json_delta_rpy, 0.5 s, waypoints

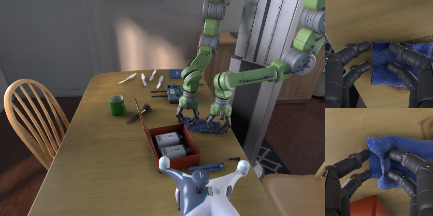R 344 -88 22, 1 -2 -100, -60 80 -2, 28, tips 19 -20 147, 18 23 146, -18 23 146, -18 -20 146. L 281 55 22, -1 1 -100, 59 -81 -2, 27, tips 18 22 146, 18 -20 146, -18 -20 147, -18 23 146. Camera 1032 475 672, -57 -62 -54, -74 68 0

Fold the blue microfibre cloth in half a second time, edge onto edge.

{"right": {"position": {"x": 4.7, "y": -6.2, "z": 0.3}, "grip": 0.34, "thumb": {"thumb_x": 0.0, "thumb_y": -10.2, "thumb_z": 0.1}, "index": {"index_x": 0.0, "index_y": 7.4, "index_z": 0.2}, "middle": {"middle_x": 0.0, "middle_y": 8.9, "middle_z": 0.2}, "ring": {"ring_x": 0.0, "ring_y": -10.8, "ring_z": 0.1}}, "left": {"position": {"x": -4.3, "y": 5.7, "z": -0.6}, "grip": 0.35, "thumb": {"thumb_x": 0.0, "thumb_y": 8.4, "thumb_z": 0.0}, "index": {"index_x": 0.0, "index_y": -10.7, "index_z": 0.1}, "middle": {"middle_x": 0.0, "middle_y": -11.2, "middle_z": 0.1}, "ring": {"ring_x": 0.0, "ring_y": 7.7, "ring_z": 0.8}}}
